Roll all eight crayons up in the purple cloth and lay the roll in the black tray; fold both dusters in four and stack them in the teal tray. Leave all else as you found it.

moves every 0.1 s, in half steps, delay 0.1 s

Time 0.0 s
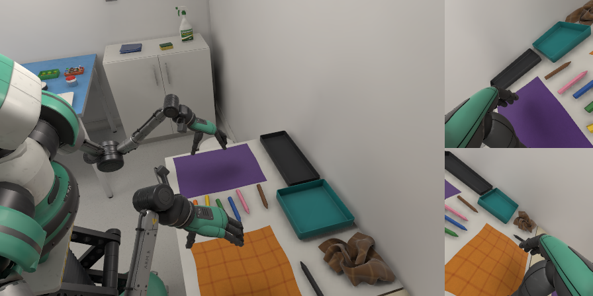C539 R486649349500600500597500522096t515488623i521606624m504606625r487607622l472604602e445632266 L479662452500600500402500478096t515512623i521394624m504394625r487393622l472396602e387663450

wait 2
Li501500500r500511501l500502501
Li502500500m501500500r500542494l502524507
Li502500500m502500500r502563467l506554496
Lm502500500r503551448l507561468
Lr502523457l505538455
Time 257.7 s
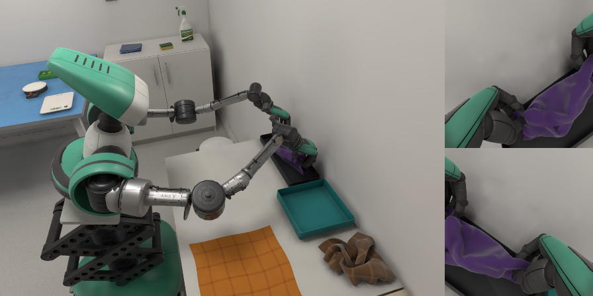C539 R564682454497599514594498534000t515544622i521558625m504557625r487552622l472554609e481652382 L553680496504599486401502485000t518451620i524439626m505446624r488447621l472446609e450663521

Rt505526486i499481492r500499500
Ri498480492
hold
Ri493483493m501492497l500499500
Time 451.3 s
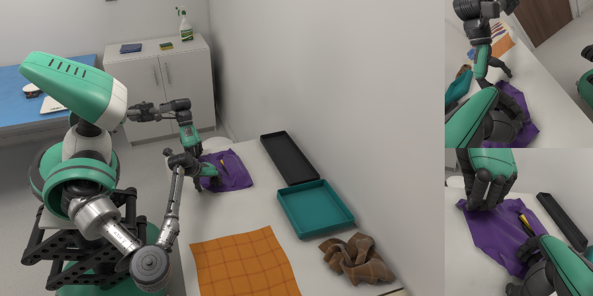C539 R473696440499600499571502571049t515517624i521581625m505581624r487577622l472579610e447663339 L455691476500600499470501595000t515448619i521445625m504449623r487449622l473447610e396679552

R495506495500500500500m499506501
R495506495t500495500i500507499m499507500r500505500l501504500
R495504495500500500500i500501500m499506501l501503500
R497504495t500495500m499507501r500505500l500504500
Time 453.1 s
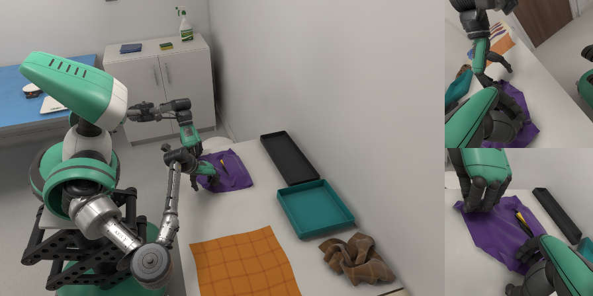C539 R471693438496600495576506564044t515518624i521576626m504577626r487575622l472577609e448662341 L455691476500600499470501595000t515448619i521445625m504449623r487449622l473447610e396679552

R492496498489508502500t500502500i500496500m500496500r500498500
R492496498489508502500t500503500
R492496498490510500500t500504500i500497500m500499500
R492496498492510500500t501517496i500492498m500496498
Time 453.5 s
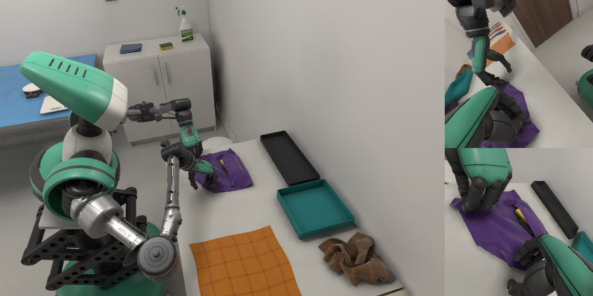C539 R470692437495599488581511558033t515523624i521571626m504571625r487571622l472573609e451661345 L455691476500600499470501595000t515448619i521445625m504449623r487449622l473447610e396679552

R494502499494508501500t500499500i501500500m500499500
R498516500i500502500
R500520500498500500500t499491502i500504501
R498514500
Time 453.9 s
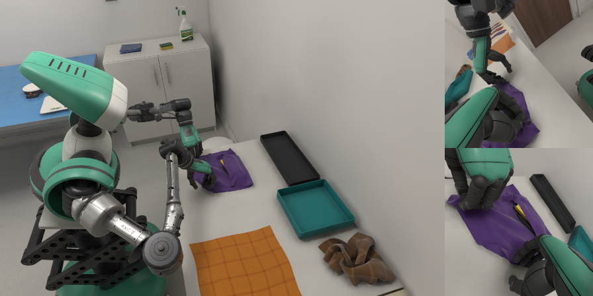C539 R469693436494599484584513553028t515527623i521569625m504570625r487571622l472573609e453662348 L455691476500600499470501595000t515448619i521445625m504449623r487449622l473447610e396679552

R498506500
R500504500
R500504500
hold
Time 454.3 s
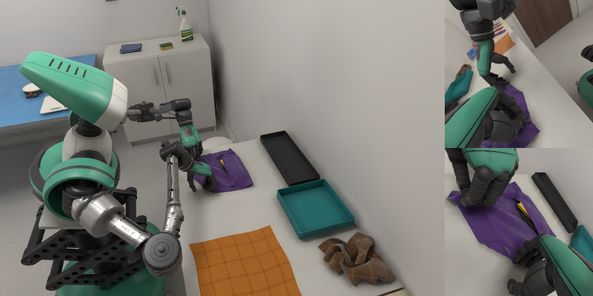C539 R469695436494599484584513553032t515523624i521570625m504570625r487571622l472573609e453662348 L455691476500600499470501595000t515448619i521445625m504449623r487449622l473447610e396679552

Ri500501500
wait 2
R497502497 L499500504
R496502493 L498502508
R496502491 L498502510
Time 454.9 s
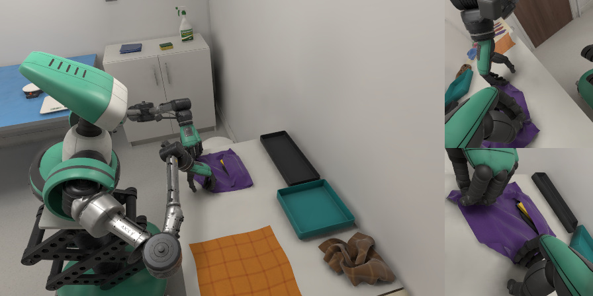C539 R468695436495599484584513553032t515523624i521570625m504570625r487571622l472573609e453663347 L455691476500600499470501595000t515448619i521445625m504449623r487449622l473447610e395679552

R496502491 L498502510
R496502491e494492490 L498502510
R496502491 L496502507
R494502490i500501501 L497502505
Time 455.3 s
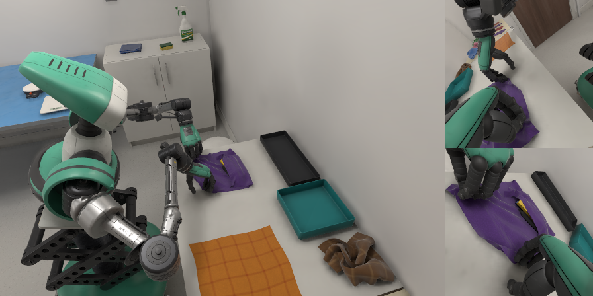C539 R468695434495599484584513553032t515523624i521570625m504570625r487571622l472573609e452662345 L455692478500600499470501595000t515448619i521445625m504448623r487449622l473447610e393679553

R492502490 L496502501
R491502488 L496502499
R489504487 L496502499
L496500499
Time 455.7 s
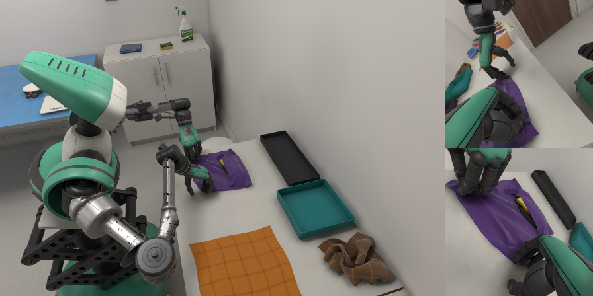C539 R466695432495599484584513553032t515523624i521571626m504570625r487571622l472573609e450661343 L454693479500600499470501595000t515448619i521445625m504448623r487449622l473447610e392679553

Ri500500499
R499504498
hold
hold
Ri500500501
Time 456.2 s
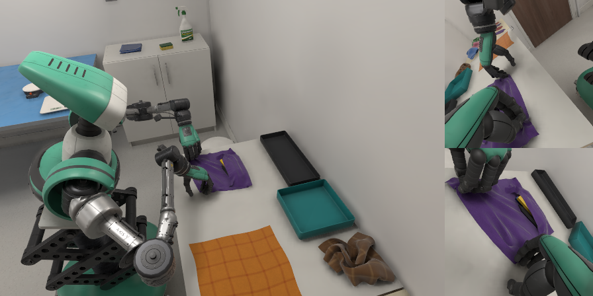C539 R466695431495599484584513553032t515523624i521570625m504570625r487571622l472573609e449661342 L454693479500600499470501595000t515448619i521445625m504448623r487449622l473447610e392679553

hold
hold
hold
hold
hold
hold
Ri501501500
hold
hold
hold
hold
Ri500501500
hold
hold
hold
hold
Ri500501501
hold
Ri499501501
hold
hold
hold
hold
hold
Ri501502500
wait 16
Ri500502500
hold
hold
R495502495500486502500 L500500498
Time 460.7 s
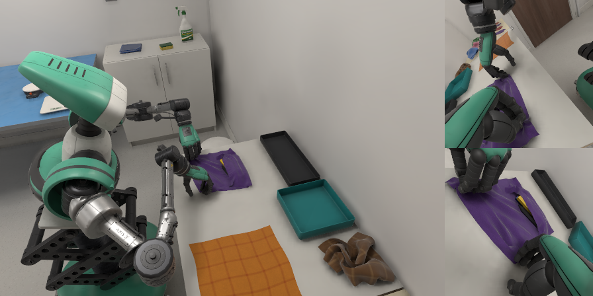C539 R466695431495599484584513553032t515523624i521570625m504570625r487571622l472573609e449661342 L454693479500600499470501595000t515448619i521445625m504448623r487449622l473447610e392679553

R490502489500472502500i500502501 L501500496
R487502485500466500500 L501498494
R487502485500466500500 L502498492
R487502485500466502500 L502500492
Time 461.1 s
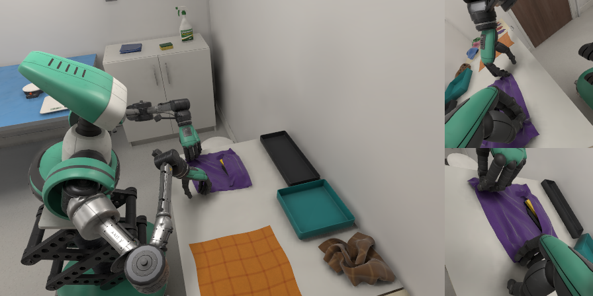C539 R464695429498599483572513569033t515523624i521572626m504570625r487571622l472573609e446660337 L454692478500600499470501595000t515448619i521445625m504449623r487449622l473447610e392679553

R489502487500468502500i500499500 L501500494
R492502492500480500500
Ri500499500
Ri500499500
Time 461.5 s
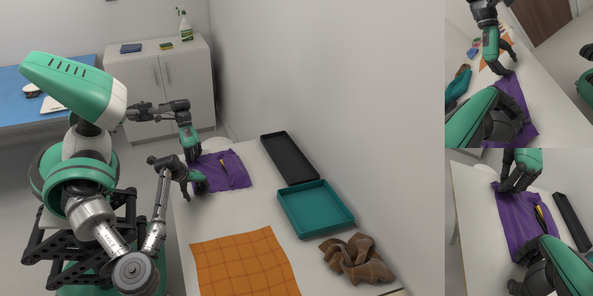C539 R462695427501599483558513580032t515523624i521571626m504570625r487571622l472573609e441658332 L454692477500600499470501595000t515448619i521445625m504449623r487449622l473447610e393679552

R500502500
R500500500500498502500
R502486500503486503500i501499500
R503470503510476502500
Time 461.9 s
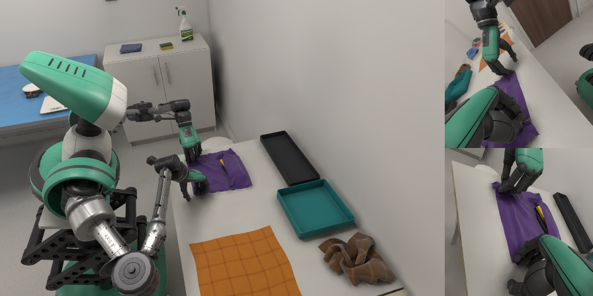C539 R462695427501599483556513582032t515523624i521571626m504570625r487571622l472573609e441658332 L454692477500600499470501595000t515448619i521445625m504449623r487449622l473447610e393679552

R502474509510470502500
R501488515507468504500
R504496517507468504500i499500500
R504496517508468502500
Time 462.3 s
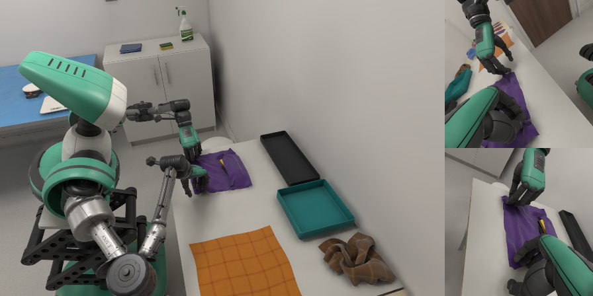C539 R463690430502599490536509593032t515523624i522570626m504570625r487571622l472573609e439657330 L454692477500600499470501595000t515448619i521445625m504449623r487449622l473447610e393679552

R502496517508468502500
R503496515507466504500e510502509
R503496515505466503500e514502511
R504496517505468503500
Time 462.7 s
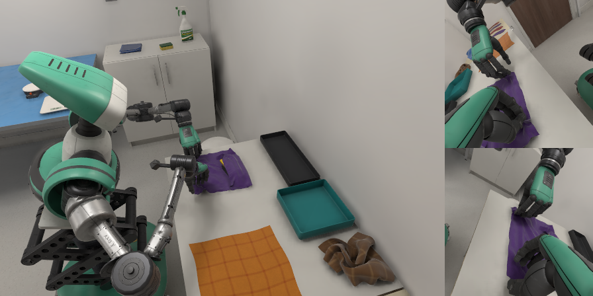C539 R464690433501600496511504599032t515523624i521570626m504570625r487571622l472573609e441658332 L454693477500600499470501595000t515448619i521445625m504449623r487449622l473447610e394679552

R502496517505468503500
R503498515506470501500
R502498509504482501500
R499498504502494500500
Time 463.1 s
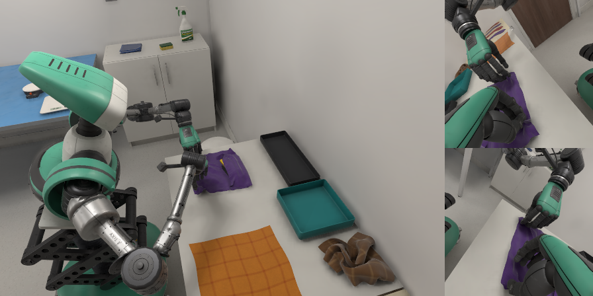C539 R464689437501600499490501600032t515523624i521570626m504570625r487571622l472573609e445660336 L454692477500600499470501595000t515448619i521445625m504449623r487449622l473447610e394679552

hold
R500500500
R500504500500500500500
R499518504502496500500 L499500498
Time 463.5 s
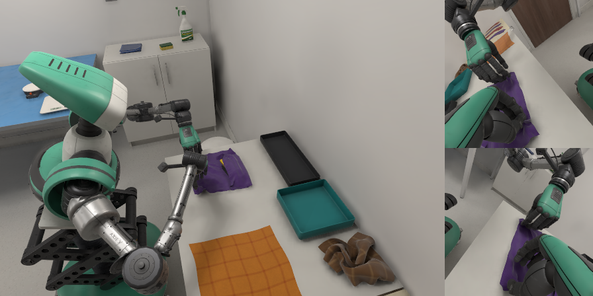C539 R464689437500600500487500599032t515523624i521570626m504570625r487571622l472573609e445660336 L454692477500600499470501595000t515448619i521445625m504449623r487449622l473447610e394679552

R496530509504492501500 L499500494
R496530507 L502500492
R500522502 L501500494
R500514500 L501498494
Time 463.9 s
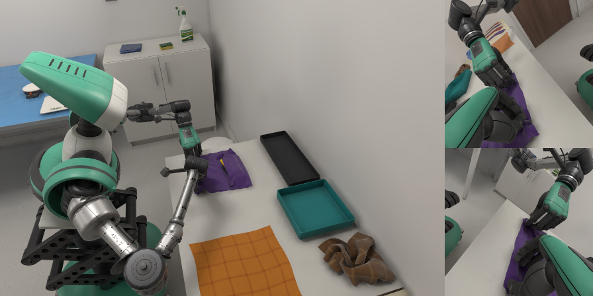C539 R464695439500600502484498599032t515523624i521570626m504570625r487571622l472573609e445663337 L455693475500600499470501595000t515448619i521445625m504449623r487449622l473447610e394680552

R500508500 L501498494
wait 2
R500504500
hold
Rt500502501i500498500m500498500r500497500l500498500
